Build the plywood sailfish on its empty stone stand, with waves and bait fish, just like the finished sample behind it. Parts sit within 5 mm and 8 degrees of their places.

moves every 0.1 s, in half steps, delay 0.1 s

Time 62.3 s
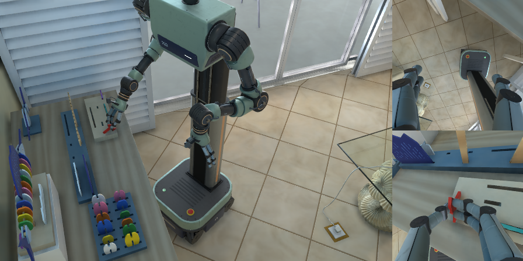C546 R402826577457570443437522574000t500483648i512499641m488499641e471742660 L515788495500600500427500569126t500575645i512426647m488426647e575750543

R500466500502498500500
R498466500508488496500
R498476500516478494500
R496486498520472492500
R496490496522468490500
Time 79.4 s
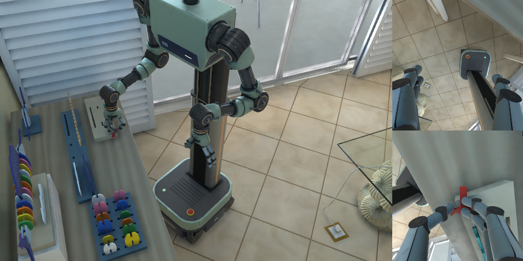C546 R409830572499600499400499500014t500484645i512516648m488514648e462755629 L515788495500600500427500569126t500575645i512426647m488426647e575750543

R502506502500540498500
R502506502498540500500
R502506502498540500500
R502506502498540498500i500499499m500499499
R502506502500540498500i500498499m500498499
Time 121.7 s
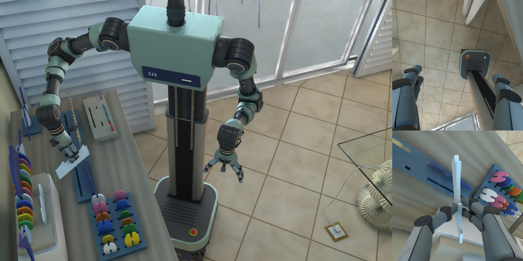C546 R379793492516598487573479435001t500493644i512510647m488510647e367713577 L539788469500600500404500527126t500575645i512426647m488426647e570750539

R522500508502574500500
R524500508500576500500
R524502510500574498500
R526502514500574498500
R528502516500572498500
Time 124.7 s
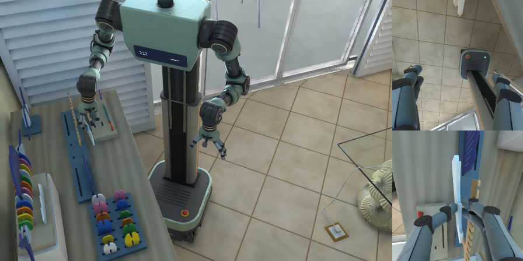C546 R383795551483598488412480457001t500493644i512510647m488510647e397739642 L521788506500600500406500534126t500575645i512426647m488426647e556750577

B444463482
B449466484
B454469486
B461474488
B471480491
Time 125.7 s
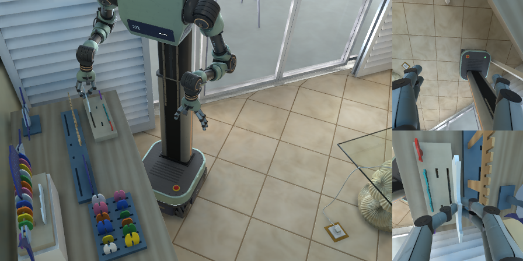C546 R372795600483598489409480464001t500493644i512510647m488510647e392739684 L506788545500600500409500541126t500575645i512426647m488426647e547750609

hold
hold
hold
R502530504500500498500
R502562502502500494500
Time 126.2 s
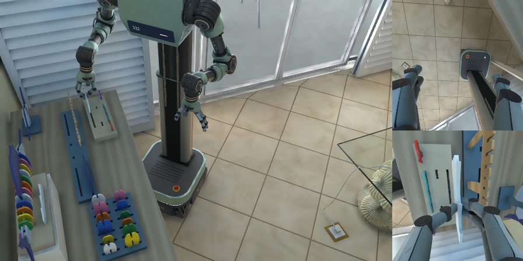C546 R372795599483598489409480463001t500493644i512510647m488510647e393740684 L506788544500600500409500541126t500575645i512426647m488426647e547750609

R504586502502500492500
R504594502502500492500
R502588504
R500570502
R502540502
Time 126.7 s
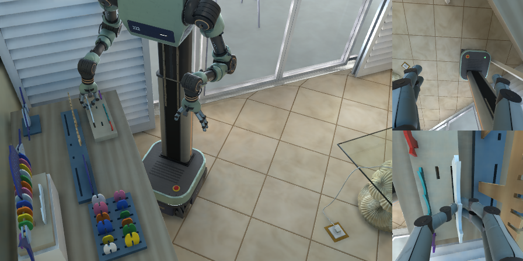C546 R372817600488599491408485463001t500493644i512510647m488510647e403745679 L506788544500600500409500541126t500575645i512426647m488426647e547750609

R502512502
hold
hold
R500500502498498500500
R500502504
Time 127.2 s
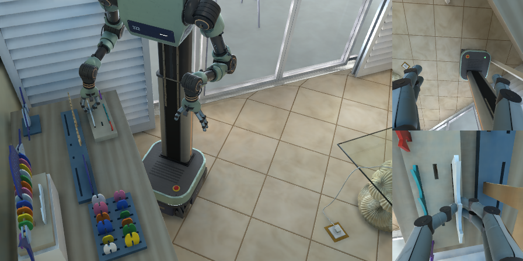C546 R372821600488599490408485463001t500493644i512510647m488510647e403745679 L506788544500600500409500541126t500575645i512426647m488426647e547750609

R500508504
R500514502
R498512502
R498506506
R498502504
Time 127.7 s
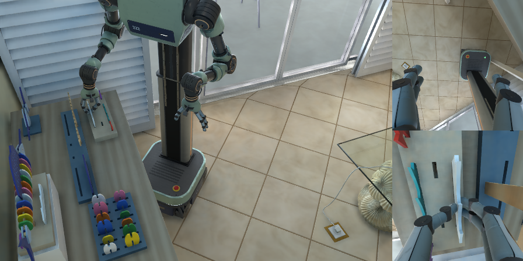C546 R372823600488599490409485463001t500493644i512510647m488510647e403745679 L506788544500600500409500541126t500575645i512426647m488426647e547750609

R502502502502500500500
R502508498506500502500
R502512498
R502520498
R500524500
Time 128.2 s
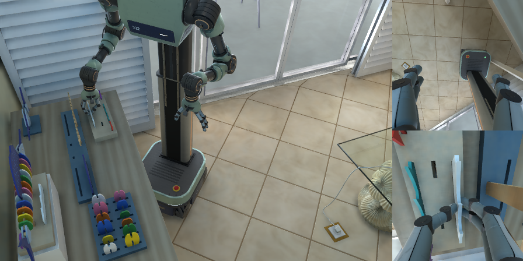C546 R372825600487599492409485462001t500493644i512510647m488510647e406747677 L506788544500600500409500541126t500575645i512426647m488426647e547750609

R500516500
R500504500
hold
hold
Rt500494500i500509500m500508500
Rt500491500i500511500m500511500
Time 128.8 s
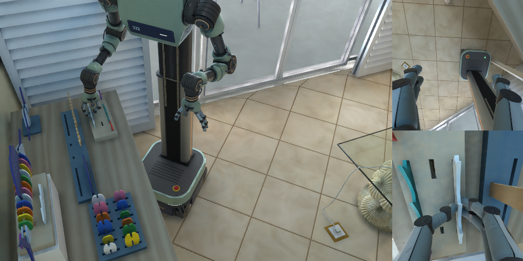C546 R372828600487599492409485462003t500492644i512511647m488511647e406747676 L506788544500600500409500541126t500575645i512426647m488426647e547750609

Rt500489500i500510499m500510499
R500500500502500500500t500496501i500504500m500505500
Rt500502501i500499500m500499500
Rt500504501i500497500m500497500
R502498500t500504500i500497500m500497500
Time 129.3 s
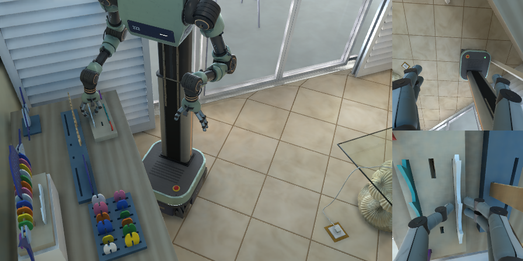C546 R372829600487599493409485462016t500486645i512518647m488518647e407747675 L506788544500600500409500541126t500575645i512426647m488426647e547750609

Rt500502500m500498500
hold
hold
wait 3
R498456500
R494414498
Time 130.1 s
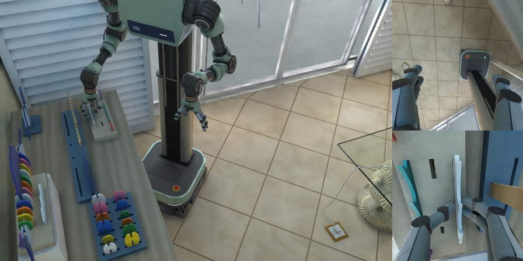C546 R372826600487599493409485462012t500487645i512517647m488517647e406747676 L506788544500600500409500541126t500575645i512426647m488426647e547750609

R492390488
R488396474500502502500
R481416448500502504500
R473436424500502504500
R468448407500502506500
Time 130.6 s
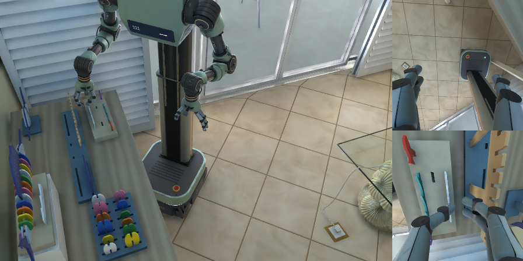C546 R368803590485599492409483463012t500488645i512517647m488517647e398748671 L506788544500600500409500541126t500575645i512426647m488426647e547750609

R468456405500502506500
R471462415500502506500
R475470432500502504500
R487482462
hold
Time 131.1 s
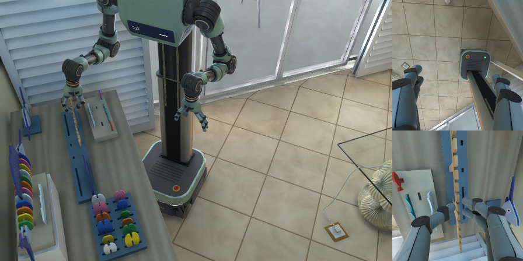C546 R361794571481598493409480465012t500488645i512517647m488517647e398755648 L506788544500600500409500541126t500575645i512426647m488426647e547750609

hold
hold
R500520502498500502500
R500542500
R500556502
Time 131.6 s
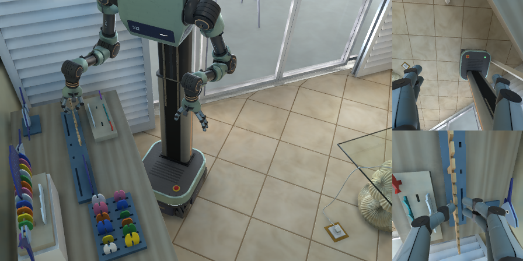C546 R361798571480598492409479465012t500488645i512517647m488517647e400755649 L506788544500600500409500541126t500575645i512426647m488426647e547750609

R500554502
R504542504
R506528504
R504514502
R502504502
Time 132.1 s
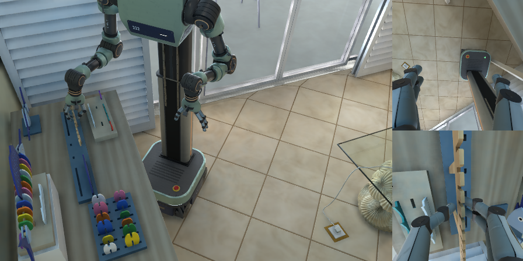C546 R362808571480598492409479465012t500488645i512517647m488517647e403755649 L506788544500600500409500541126t500575645i512426647m488426647e547750609

hold
hold
Rt500510497i500495500m500495500
hold
hold
Rt500507497i500496499m500496500
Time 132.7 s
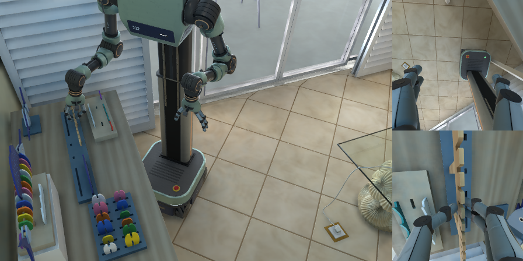C546 R362808571480598492409479465003t500494644i512514648m488514647e403755650 L506788544500600500409500541126t500575645i512426647m488426647e547750609

Rt500510495i500494498m500493499
Rt500512493i500491497m500491498
Rt500513493i500489496m500489497
Rt500513493i500487495m500487495
Rt500514493i500485494m500485493
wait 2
R500460502
R502426502500498500500
R504422508500478500500
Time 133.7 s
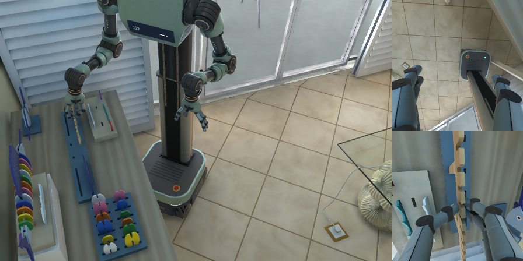C546 R362801571480598492409479464000t500496643i512513647m488513647e401755650 L506788544500600500409500541126t500575645i512426647m488426647e547750609

R510444518500456500500
R512466526500438498500t500503498i500498499m500498499
R514480528500430498500t500505496i500496498m500497498
R514486526500430498500t500506496i500495498m500495497
R514488526498430498500t500508496i500492497m500492496
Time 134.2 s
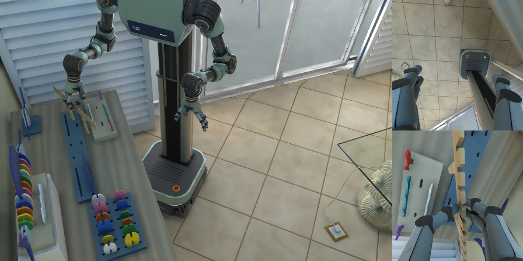C546 R365793576487598484438479424001t500495642i512514647m488514647e391750662 L506788544500600500409500541126t500575645i512426647m488426647e547750609

R514488526498428498500t500509496i500490496m500490496
R514490524500430498500t500510496i500488495m500488495
R514488524500430498500
R514488524500430498500
R514488524500428498500
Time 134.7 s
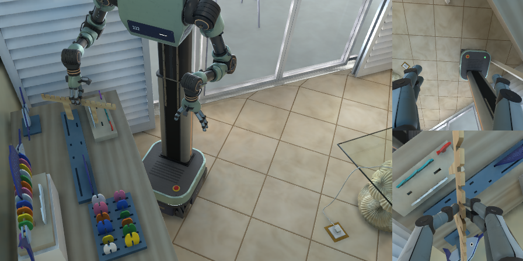C546 R368790583501598479494479402001t500496643i512513647m488513647e375738674 L506788544500600500409500541126t500575645i512426647m488426647e547750609

R514488524500428498500
R516488524500430498500
R516488524500428500500
R516488522500428500500
R514490522500430498500
